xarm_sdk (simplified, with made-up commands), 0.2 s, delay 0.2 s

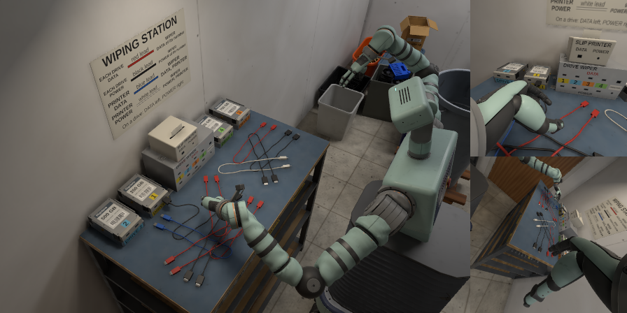R 420 -308 233, 16 -8 -98, 42 91 0, 81, tips 13 -10 103, 18 89 104, 3 90 105. L 609 414 97, 35 -67 -66, -88 -48 2, 21, tips 13 -16 105, 13 -63 105, 6 -37 62. Base. Camera 100 1051 1132, 39 -58 -71, -84 -55 0
right.set_servo_cartesian([420.4, -307.5, 233.0, -179.8, 10.1, 155.1])
right.set_gripper_position(850)
right.move_thumb(12.7, -10.4, 103.3)
right.move_index(17.8, 89.0, 104.3)
right.move_middle(3.4, 89.6, 105.3)
left.set_servo_cartesian([609.0, 414.2, 96.9, 178.4, -48.8, -60.4])
left.set_gripper_position(223)
left.move_thumb(13.0, -16.0, 104.6)
left.move_index(12.7, -62.7, 105.0)
left.move_middle(5.5, -36.8, 62.2)
base.move(0.0, 0.0, 0.0)

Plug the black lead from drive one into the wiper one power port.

right.set_servo_cartesian([420.7, -307.7, 232.8, -179.8, 10.1, 155.1])
right.move_thumb(12.6, -10.3, 103.3)
left.set_servo_cartesian([598.5, 374.0, 70.4, 179.5, -48.3, -92.4])
left.move_thumb(13.1, -16.0, 104.6)
left.move_middle(5.5, -36.8, 61.5)
